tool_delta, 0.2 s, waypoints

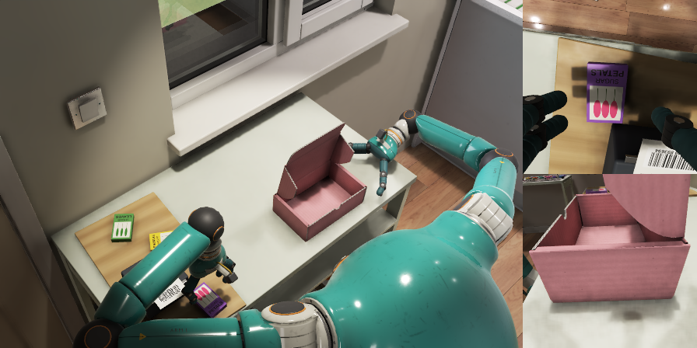R 292 1198 1066, -73 31 -61, -64 0 77, 126, tips 0 -92 135, 12 90 136, -12 90 136. L -95 1144 666, -3 100 -1, -70 -3 -71, 72, tips 0 45 146, 12 -44 146, -12 -44 146. Base. Camera 1242, 2 75 66, 100 -2 0

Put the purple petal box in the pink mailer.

R504501516500500501500t500501500i500500500m500500500 L500500500500500500501t500501500i500500500m500500500 B500500500
